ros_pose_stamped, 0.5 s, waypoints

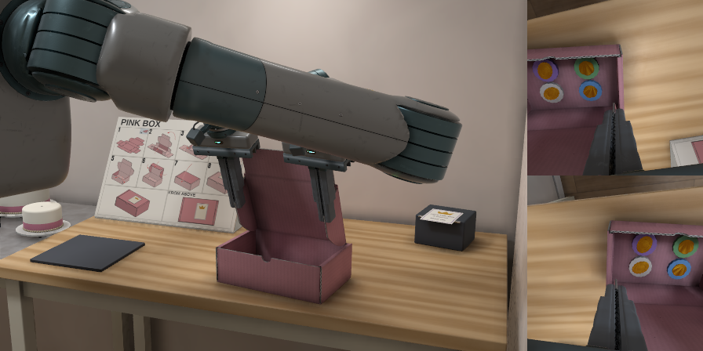R 620 -199 165, 31 7 -95, -15 99 2, 2. L 574 0 166, 31 8 -95, -31 95 -2, 2. Base. Camera -368 -933 529, 72 66 -23, 67 -74 0
right_pose: {position: {x: 0.6204, y: -0.1993, z: 0.1649}, orientation: {x: -0.070, y: 0.984, z: 0.024, w: 0.159}}
right_gripper: {position: 0.0025}
left_pose: {position: {x: 0.5740, y: 0.0005, z: 0.1657}, orientation: {x: -0.159, y: 0.974, z: 0.014, w: 0.162}}
left_gripper: {position: 0.0024}
base: {forward: 0.0000, left: 0.0000, turn_left: 0.000}

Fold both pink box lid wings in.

right_pose: {position: {x: 0.5915, y: -0.2063, z: 0.1133}, orientation: {x: -0.068, y: 0.960, z: 0.043, w: 0.270}}
right_gripper: {position: 0.0030}
left_pose: {position: {x: 0.5449, y: -0.0067, z: 0.1133}, orientation: {x: -0.155, y: 0.948, z: 0.019, w: 0.277}}
left_gripper: {position: 0.0030}
